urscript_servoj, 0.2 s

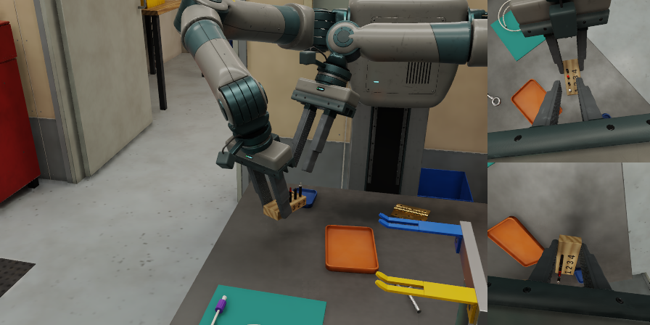R joints 108 37 -124 76 -51 80 -118, 642 -280 89, -28 20 -94, -57 -82 0, 39. L joints 98 -4 -91 93 -109 74 -115, 595 -237 166, 41 -29 -87, -58 -82 0, 28. Torso joints 642. Camera 1525 -171 598, -89 -18 -42, -18 98 -2
servoj([1.8846, 0.6389, -2.1697, 1.3324, -0.8954, 1.3952, -2.0544]) # right
rq_move(177) # right
servoj([1.7154, -0.0652, -1.5840, 1.6238, -1.9054, 1.2991, -1.9994]) # left
rq_move(199) # left
set_torso([0.642])

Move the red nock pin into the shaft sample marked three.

servoj([1.8613, 0.5781, -2.1463, 1.3001, -0.8990, 1.4147, -2.1025]) # right
rq_move(255) # right
servoj([1.7319, -0.0069, -1.5758, 1.7476, -1.9040, 1.3258, -1.9374]) # left
rq_move(175) # left
